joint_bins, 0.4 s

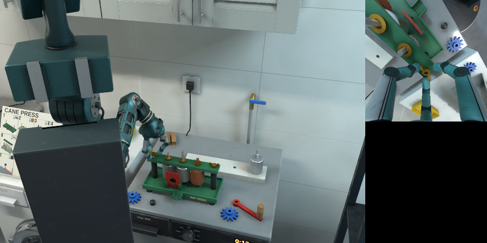R joints 22 19 99 -40 -104 -118, 432 -218 1011, 0 0 -100, 17 99 0, 32, tips 0 -22 152, 22 13 152, -21 12 152. Torso joints 828. Base. Camera -782 -109 1929, 83 -16 -54, -20 -98 -2

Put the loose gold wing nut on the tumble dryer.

128 128 127 128 128 129 2 128 128 128 122 124 128 133 125 128 128 128 128 128
